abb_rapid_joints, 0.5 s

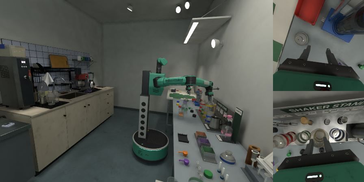R joints 101 31 -106 85 -89 73 -131, 710 -163 224, 21 2 -98, 8 -100 0, 35. L joints 57 74 -57 102 74 -83 41, 569 502 160, 20 5 -98, 26 -97 0, 56. Torso joints 637. Base. Camera 213 -1768 605, -25 95 -20, 96 27 4
T_ROB_R: MoveAbsJ [101.4,31.2,-105.6,84.5,-88.7,73.1,-131.1], vmax, fine, tool0;
T_ROB_R: g_MoveTo 35.2;
T_ROB_L: MoveAbsJ [56.5,74.2,-57.4,102.3,73.7,-82.9,40.7], vmax, fine, tool0;
T_ROB_L: g_MoveTo 56.2;
Set_torso [636.8];
Set_base [0.0,0.0,0.0];

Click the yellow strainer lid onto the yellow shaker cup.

T_ROB_R: MoveAbsJ [101.4,31.1,-105.6,84.3,-88.6,73.1,-131.3], vmax, fine, tool0;
T_ROB_R: g_MoveTo 22.2;
T_ROB_L: MoveAbsJ [50.6,81.6,-57.5,96.5,76.6,-74.3,35.6], vmax, fine, tool0;
Set_base [0.1,0.0,0.0];
